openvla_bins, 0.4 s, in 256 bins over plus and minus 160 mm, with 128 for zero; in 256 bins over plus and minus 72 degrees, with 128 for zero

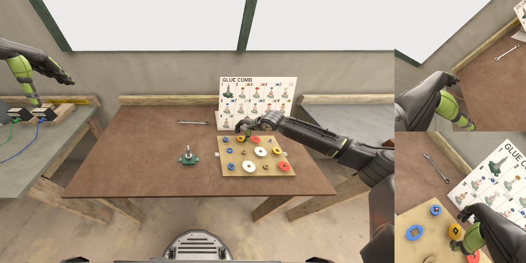R 236 23 702, 0 68 73, -29 -70 65, 54, tips 15 12 124, 24 81 125, 6 81 125, -10 40 66, -21 39 60. L -391 -112 360, 0 70 72, 0 72 -70, 96, tips 15 12 123, 21 -106 124, 4 -106 125, -13 -107 122, -28 -104 102. Base. Head 0 46. Camera 562, 0 -69 -72

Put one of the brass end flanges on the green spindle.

129 137 136 128 129 129 143 128 128 128 128 128 128 128 128 128 128 128 128 128 128 128 128 128 128 128 128 128 255 128 128 128 128 128 128 128 128 128 128 128 128 128 128 128 128 128 128 128 128
